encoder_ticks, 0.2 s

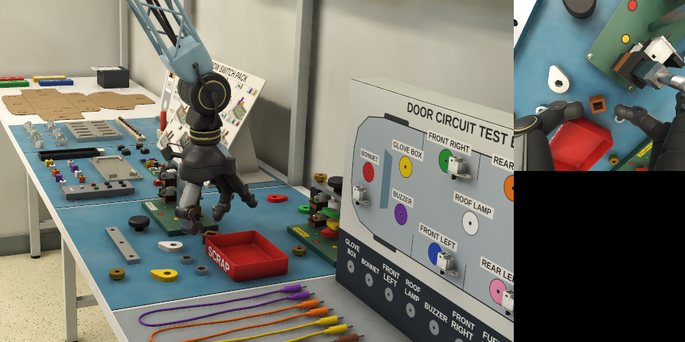R joints 11 30 5 118 0 28 -33, 644 -54 38, 8 4 -100, 89 45 9, 48, tips 0 -37 158, 30 124 157, 0 34 160, -30 122 159. Torso joints 449. Base. Camera -37 -1268 564, 52 80 -28, 84 -54 4
2171,2385,2107,3393,2051,2369,1671,48,0,-37,158,30,124,157,0,34,160,-30,122,159,449,0,0,2048

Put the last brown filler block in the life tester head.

2170,2385,2106,3393,2051,2369,1672,47,0,-36,158,30,124,157,0,33,160,-30,125,157,449,0,0,2048
